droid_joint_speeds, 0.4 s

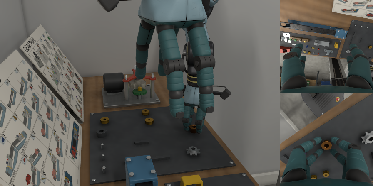R joints 13 46 -68 116 29 -78 15, 261 -152 879, 0 -1 -100, 62 78 0, 22, tips 19 -19 130, 19 19 130, -19 18 130, -19 -18 130. L joints 73 40 -70 98 -102 100 -36, 489 164 1156, 0 0 -100, 0 -100 0, 112, tips 19 66 131, 19 -66 131, -19 -66 131, -19 66 131. Torso joints 900. Base. Camera 627 473 1286, -28 -88 -39, -95 31 -2

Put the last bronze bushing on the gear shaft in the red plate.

[0.00, 0.00, 0.00, -0.01, 0.00, 0.00, -0.01, 0.84, 0.000, -0.022, 0.012, 0.000, 0.037, 0.018, 0.000, 0.038, 0.018, 0.000, -0.038, 0.018, 0.00, 0.00, 0.00, 0.00, 0.00, 0.00, 0.00, 0.00, 0.000, 0.000, 0.000, 0.000, 0.000, 0.000, 0.000, 0.000, 0.000, 0.000, 0.000, 0.000, 0.000, 0.000, 0.000, 0.000]
